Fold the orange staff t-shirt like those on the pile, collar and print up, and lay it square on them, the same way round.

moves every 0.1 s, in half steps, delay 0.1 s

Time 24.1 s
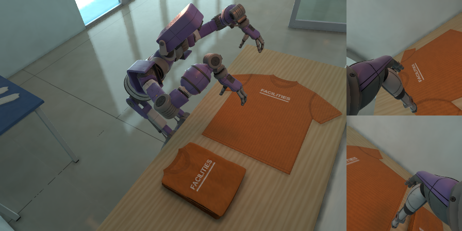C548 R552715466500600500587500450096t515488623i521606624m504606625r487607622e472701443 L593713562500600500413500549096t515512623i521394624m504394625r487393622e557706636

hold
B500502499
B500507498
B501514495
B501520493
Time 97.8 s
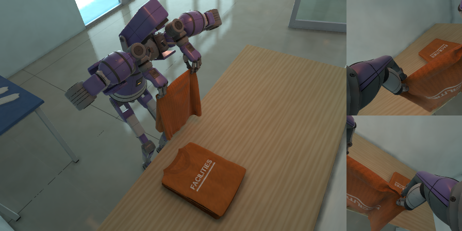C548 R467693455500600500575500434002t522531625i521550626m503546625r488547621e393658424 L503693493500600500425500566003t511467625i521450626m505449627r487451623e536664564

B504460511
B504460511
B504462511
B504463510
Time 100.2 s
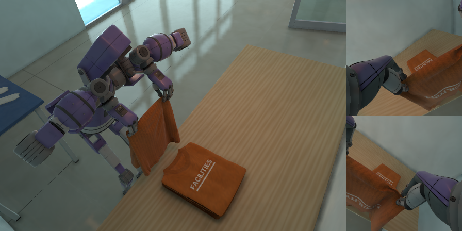C548 R440693405500600500583500444002t523532625i521551626m503546625r488547621e369658363 L470693447500600500417501555003t511467625i521450625m505449627r487451623e492664521

hold
hold
hold
hold
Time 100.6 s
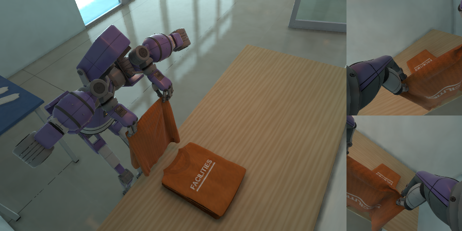C548 R439692404500600500583500445002t523532625i521551626m503546625r488547621e369658362 L470693447500600500417501555003t511467625i521450625m505449627r487451623e491664521

hold
hold
hold
hold
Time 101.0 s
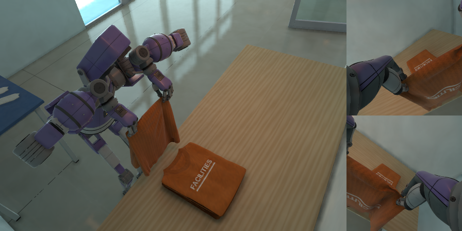C548 R439693404500600500583500445002t523532625i521551626m503546625r488547621e369658362 L470693447500600500417501555003t511467625i521450625m505449627r487451623e491664521

hold
hold
hold
hold
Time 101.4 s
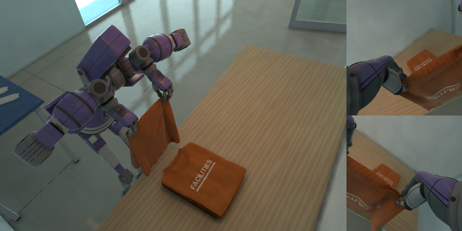C548 R439693404500600500583500445002t523532625i521551626m503546625r488547621e369658362 L470693447500600500417500555003t511467625i521450625m505449627r487451623e491664521

hold
hold
hold
hold
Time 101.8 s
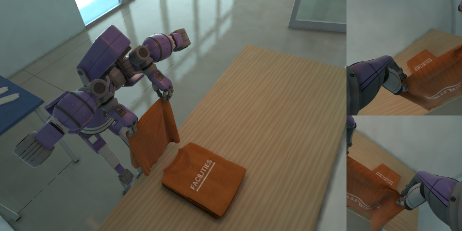C548 R439693404500600500583500445002t523532625i521551626m503546625r488547621e369658362 L470693447500600500417500555003t511467625i521450625m505449627r487451623e491664521

hold
hold
hold
hold
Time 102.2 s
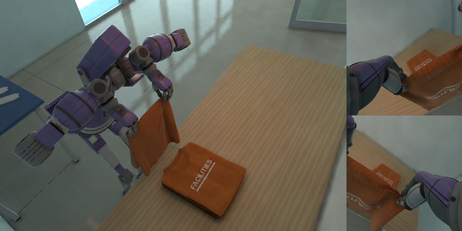C548 R439693404500600500583500445002t523532625i521551626m503546625r488547621e369658362 L470693447500600500417500555003t511467625i521450625m505449627r487451623e491664521

hold
hold
hold
hold
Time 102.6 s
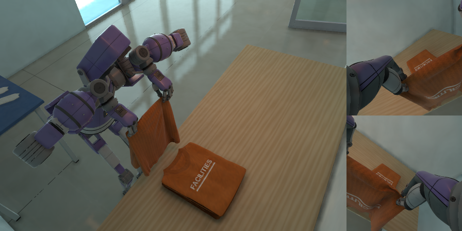C548 R439693404500600500583500445002t523532625i521551626m503546625r488547621e369658362 L470693447500600500417501555003t511467625i521450625m505449627r487451623e491664521

hold
hold
hold
hold
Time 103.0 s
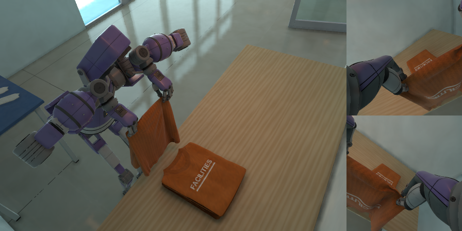C548 R439693404500600500583500445002t523532625i521551626m503546625r488547621e369658362 L470693447500600500417500555003t511467625i521450625m505449627r487451623e491664521

hold
hold
hold
hold
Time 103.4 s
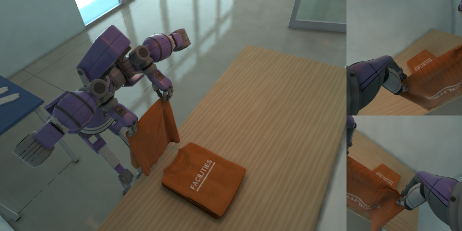C548 R439693404500600500583500445002t523532625i521551626m503546625r488547621e369658362 L470693447500600500417501555003t511467625i521450625m505449627r487451623e491664521

hold
hold
hold
hold
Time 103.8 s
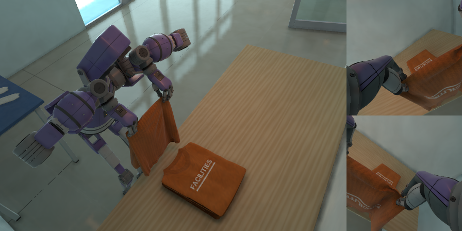C548 R439693404500600500583500445002t523532625i521551626m503546625r488547621e369658362 L470693447500600500417501555003t511467625i521450625m505449627r487451623e491664521

hold
hold
hold
hold
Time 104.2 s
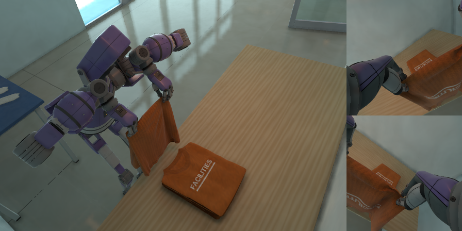C548 R439693404500600500583500445002t523532625i521551626m503546625r488547621e369658362 L470693447500600500417501555003t511467625i521450625m505449627r487451623e491664521

hold
hold
hold
hold
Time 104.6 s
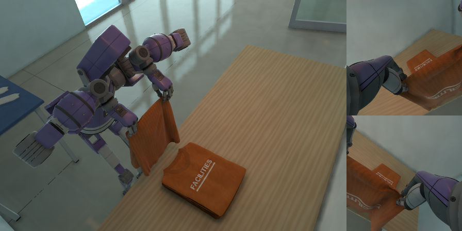C548 R439693404500600500583500445002t523532625i521551626m503546625r488547621e369658362 L470693447500600500417500555003t511467625i521450625m505449627r487451623e491664521

hold
hold
hold
hold
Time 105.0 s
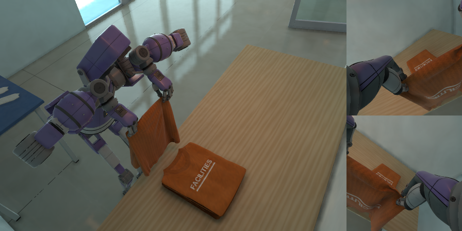C548 R439693404500600500583500445002t523532625i521551626m503546625r488547621e369658362 L470693447500600500417500555003t511467625i521450625m505449627r487451623e491664521

hold
hold
hold
hold
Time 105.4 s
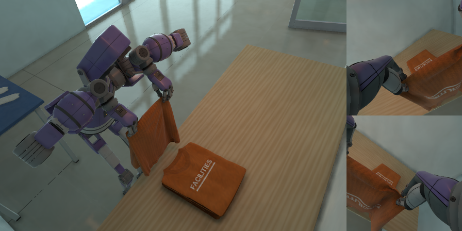C548 R439693404500600500583500445002t523532625i521551626m503546625r488547621e369658362 L470693447500600500417500555003t511467625i521450625m505449627r487451623e491664521

hold
hold
hold
hold
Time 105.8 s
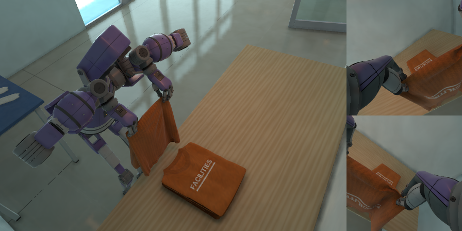C548 R439693404500600500583500445002t523532625i521551626m503546625r488547621e369658362 L470693447500600500417500555003t511467625i521450625m505449627r487451623e491664521

hold
hold
R504506501500498500500 L500504502500498500500
R510514500500496500500 L503512505e496496511
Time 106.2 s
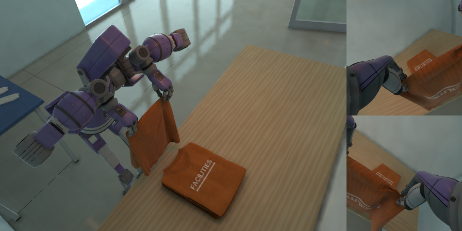C548 R440693404500600500583500445002t523532625i521551626m503546625r488547621e369658362 L470693447500600500416501555003t511467625i521450625m505449627r487451623e491664521

R513520501 L510518506502498502500e496496519
R515522501 L515522503e498502517
R518522498 L520522498
R523520493 L523520493
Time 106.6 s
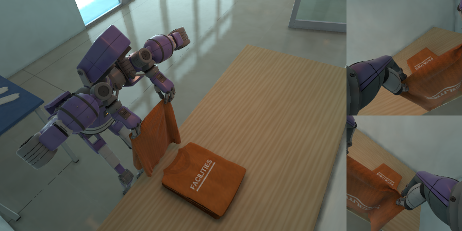C548 R443697404500600500584500446002t523532625i521551626m503546625r488547621e371660362 L472697448500600501416499554003t511467625i521450625m505449627r487451623e491664524

R533518483 L531518483
R542516475 L542516477
R545514472 L545514472
R545514470 L545512470
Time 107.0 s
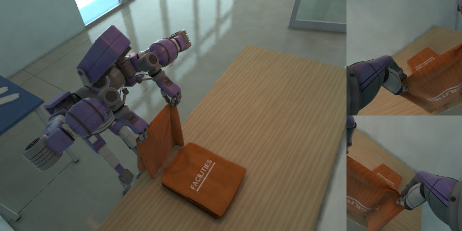C548 R450701400500600500584500446002t523532625i521551626m503546625r488547621e375662361 L480701444500600501416499554003t511467625i521450625m505449627r487451623e492668523

R543514470 L545512470
R543512470e515506501 L543512472
R541512473 L541514473498500498500
R541514473 L541516473497500497500
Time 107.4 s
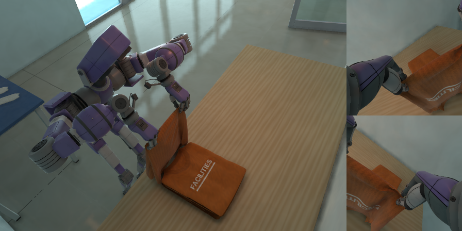C548 R459704394500600500584500446002t523532625i521551626m503546625r488547621e379665361 L489703437500600501416499554003t511467625i521450625m505449627r487451623e493671521

R538520475497500497500 L537520473497500497500
R536524476497500495500 L534522476497500497500
R532528477 L532526479497498497500
R532530477499500496500 L532532477497500497500
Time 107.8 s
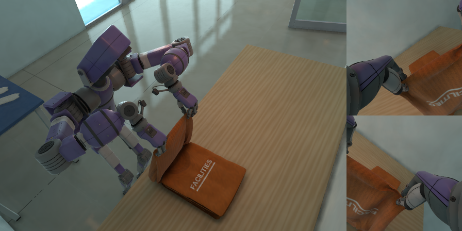C548 R468708388502600499584498446002t523532625i521551626m503546625r488547621e382668361 L497708432502600499416502554003t511467625i521450625m505449627r487451623e495675518

R532534479497498495500 L532536477497500497500
R532536479 L532536479497500495500
R530536479497500497500 L533536481
R530536479 L533534481497500497500
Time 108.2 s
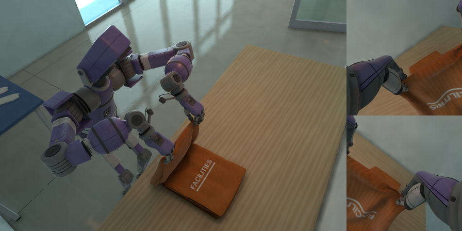C548 R475715384504600497584495447002t523532625i521551626m503546625r488547621e385672360 L504716427505600498416505554003t511467625i521450625m505449627r487451623e496679516

R532536479497500495500 L530534479497500497500
R532534479 L530534477497500497500
R532534477499500496500 L532536477497498497500m500516491
R530534477499500496500 L532534479497498497500
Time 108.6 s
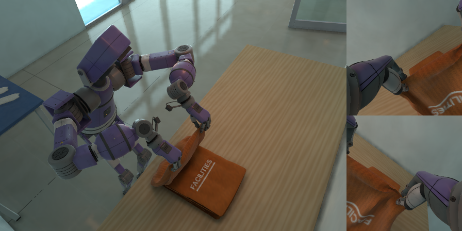C548 R481723379507600496584492447002t523532625i521551626m503546625r488547621e389677360 L511723422507600496416508554003t511467625i521450626m505449627r487451623e496684513

R528532480497500495500 L529530481497500497500
R525528484e515510505 L525528482497500497500i497525487e501508494
R522522487 L522522487497500497500
R518518488500500498500 L518518490
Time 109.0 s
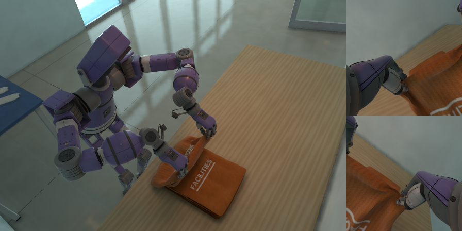C548 R487730375509599494584489447002t523532625i521551626m503546625r488547621e392680361 L517730418509599495416511553003t511467625i521450626m504449627r487451623e497687510

R512516491499500496500 L512516491500500498500i497525487
R509510494 L508512492
R505504497 L505504495498500498500
L502500500
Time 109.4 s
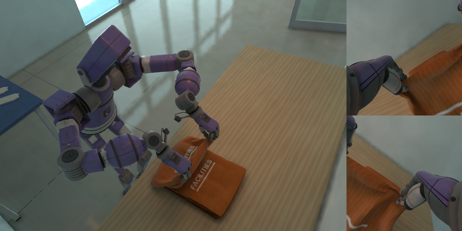C548 R490733373511599494584488447002t523532625i521551626m503546625r488547621e393682361 L520733416510599494416512554003t510468625i521451625m504449627r487451623e497688509

R500500500 Lt510455477m501517491
hold
hold
hold
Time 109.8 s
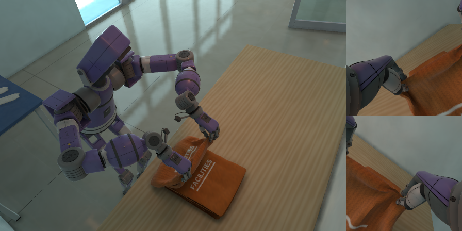C548 R490733373511599494584488447002t523532625i521551626m503546625r488547621e394682361 L520733416511599493416513553003t510468625i521451625m504449627r487451623e497689509

hold
hold
hold
R503504497 L503506497
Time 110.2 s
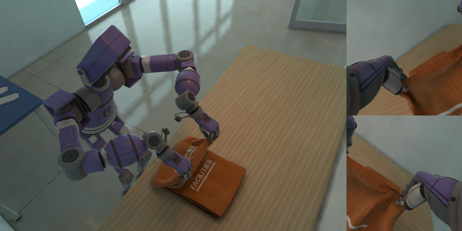C548 R490733373511599494584488447002t523532625i521551626m503546625r488547621e393682361 L520733416511599493416513553003t510468625i521451625m505449627r487451623e497689509

R509510494 L509512494
R514520491498500498500 L514518491500500498500
R519526486 L522524487
R525530482497500497500 L525530482497500497500
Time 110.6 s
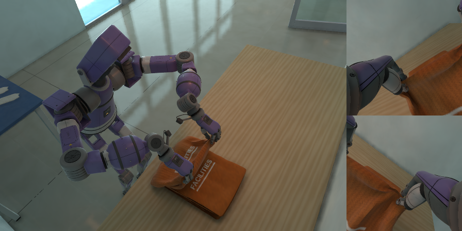C548 R492736371511599493584487447002t523532625i521551626m503546625r488547621e395684362 L522735415511599493417513554003t510468625i521451625m505449627r487451623e497690508

R529534481 L528534480
R532536479497500497500 L530538479497500497500
R532538479497500497500 L532536479497500497500
R530536479497500495500 L532536479497500497500
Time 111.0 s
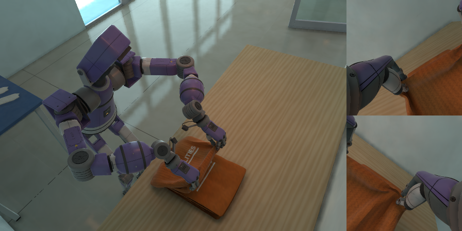C548 R499743367513599491583485447002t523532625i521551626m503546625r488547621e399688363 L528743410513599492417515553003t510468625i521451625m505449627r487451623e496694504

R530536479 L532536479497500495500
R532536477499500496500 L532536479e496514472
R532534479497500495500 L532534479497498497500
R532536479 L532534479497500497500
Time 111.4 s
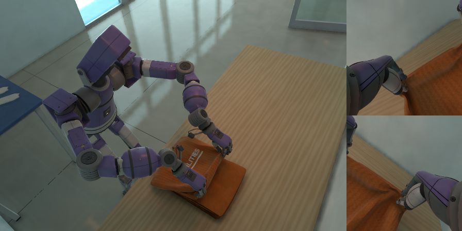C548 R505751362515598490583482447002t523532625i521551626m503546625r488547621e404693366 L535751406516598490417518553003t510468625i521451625m505448627r487450623e496698499

R532534479497500495500 L532536479497500495500
R532534477 L534534478
R534532476497502497500 L532534477497500497500
R534532476497500495500 L534530476497500495500
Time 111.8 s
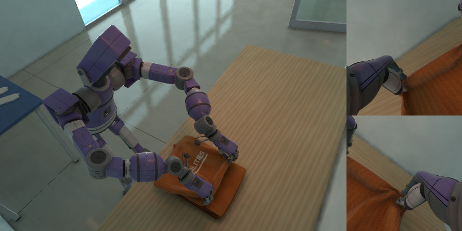C548 R512758357518598489583479448002t523532625i521552626m503546625r488547621e409699370 L542758401518598489418521553003t510468625i521450625m504448627r487450623e494703492

R534530478497500495500 L534530478497500495500
R530526479 L532524479
R529522481497500497500 L529522481497500497500
R521518485 L521516485
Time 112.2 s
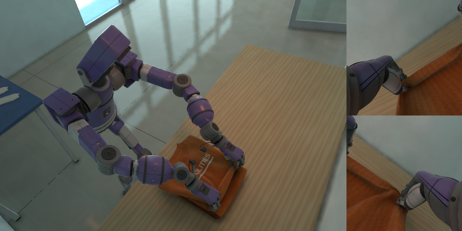C548 R519764353520597487582476448002t523533625i521552626m503546625r488547621e416704377 L549764396520597487418524552003t510467625i521450625m504448628r486450623e490707484

R516514488497502497500 L516514490
R510514492 L511514494500500498500
L505512497
R503512495500500500500
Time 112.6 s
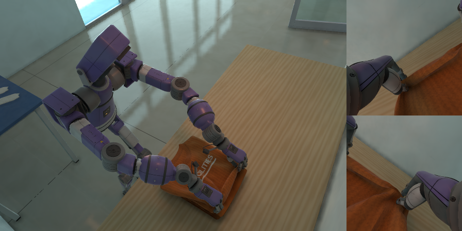C548 R522764351522596486581474448002t523533624i521552626m503547625r488547621e419706381 L552765395522597486419526552003t510467625i521450626m504448628r486449623e488708479

hold
hold
hold
hold
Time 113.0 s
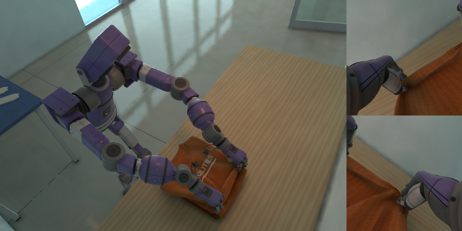C548 R522764351522597486581474448002t523533624i521552626m503547625r488547621e420706381 L551764394522597486419526552003t510467625i521450626m504448628r486449623e488708479

hold
hold
hold
hold
